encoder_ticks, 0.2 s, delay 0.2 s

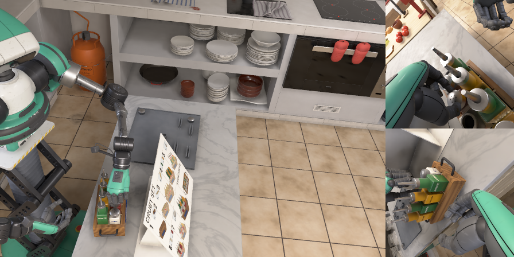R joints -52 67 24 126 121 -37 52, 320 -194 140, -2 100 -7, 68 -4 -73, 30, tips 15 24 125, 21 70 125, 4 69 125, -12 70 122, -28 72 109. L joints 62 20 -69 88 72 -63 -18, 462 -81 117, 0 1 -100, -23 97 1, 11, tips 18 -28 123, 15 -65 125, 6 -44 74, -10 -40 66, -21 -39 59. Torso joints 349. Base. Camera 917 -818 1232, -19 73 -66, 94 32 9
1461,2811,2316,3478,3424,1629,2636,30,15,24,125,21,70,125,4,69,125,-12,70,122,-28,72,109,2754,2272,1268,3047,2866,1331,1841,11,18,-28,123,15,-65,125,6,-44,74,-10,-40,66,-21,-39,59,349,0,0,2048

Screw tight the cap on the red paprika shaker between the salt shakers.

1468,2817,2310,3473,3429,1629,2635,30,15,24,124,21,70,125,4,69,125,-12,70,122,-28,71,109,2758,2228,1280,2935,2992,1281,1574,0,16,-34,122,16,-58,123,6,-44,69,-10,-41,61,-20,-39,57,348,0,0,2048
